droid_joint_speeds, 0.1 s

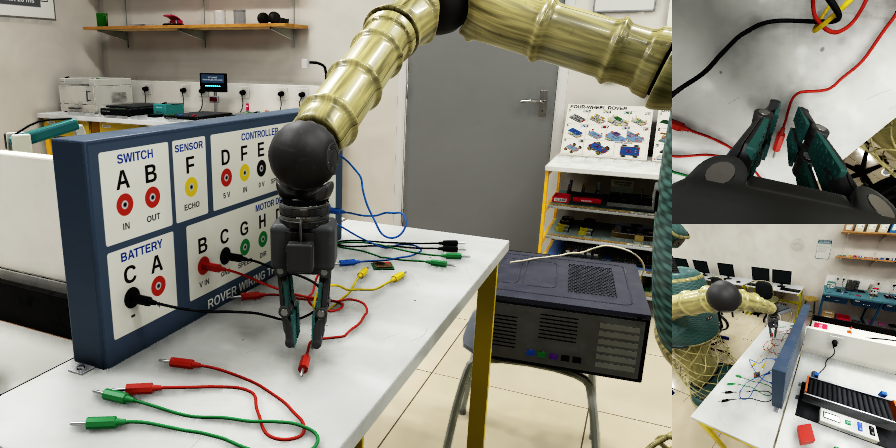R joints 109 3 63 102 -74 -62 -21, 598 213 888, -1 0 -100, -93 -37 1, 21. Torso joints 635. Camera 225 888 1233, 42 -87 -25, -90 -44 1

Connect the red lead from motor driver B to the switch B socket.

[-0.04, -0.07, -0.05, -0.03, -0.03, 0.06, 0.05, 0.81, 0.000]
